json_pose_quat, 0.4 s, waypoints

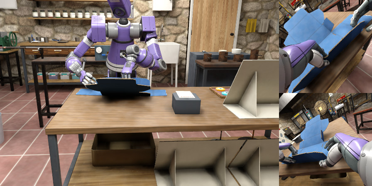R 428 -206 42, 24 85 -47, 96 -27 0, 50, tips 15 14 124, 21 79 125, 4 79 125, -12 80 122. L 456 -16 43, -11 2 -99, -90 41 11, 0, tips 17 -40 124, 22 -54 125, 4 -50 125, -12 -46 120. Base. Camera 1902 -138 416, -95 14 -29, 14 99 1
{"right": {"position": [0.428, -0.206, 0.042], "rotation": [0.312, -0.682, -0.519, -0.411], "gripper": 0.050, "thumb": [0.015, 0.014, 0.124], "index": [0.021, 0.079, 0.125], "middle": [0.004, 0.079, 0.125], "ring": [-0.012, 0.080, 0.122]}, "left": {"position": [0.456, -0.016, 0.043], "rotation": [0.041, 0.540, -0.840, -0.040], "gripper": 0.000, "thumb": [0.017, -0.040, 0.124], "index": [0.022, -0.054, 0.125], "middle": [0.004, -0.050, 0.125], "ring": [-0.012, -0.046, 0.120]}, "base": [0.000, 0.000, 0.000]}

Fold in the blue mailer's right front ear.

{"right": {"position": [0.485, -0.203, 0.042], "rotation": [0.317, -0.675, -0.528, -0.407], "index": [0.021, 0.078, 0.125], "middle": [0.004, 0.080, 0.125]}, "left": {"position": [0.455, -0.016, 0.037], "rotation": [0.043, 0.539, -0.840, -0.043], "thumb": [0.011, -0.069, 0.110], "index": [0.020, -0.040, 0.119], "middle": [0.004, -0.043, 0.121], "ring": [-0.011, -0.044, 0.119]}}
